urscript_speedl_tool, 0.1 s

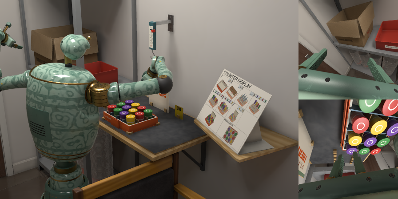R -41 852 2353, -42 87 25, -51 0 -86, 26. L -846 610 2588, 19 41 89, 75 53 -40, 110. Base. Camera 1033, 0 36 93, 100 1 0

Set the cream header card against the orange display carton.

speedl(in_tool([0.058, -0.216, -0.096, 0.36, -0.21, 0.47]), a=5) # right
rq_move(196) # right
speedl(in_tool([0.000, 0.000, 0.000, 0.00, 0.00, 0.00]), a=5) # left
rq_move(0) # left
set_base([0.000, 0.000, 0.00])
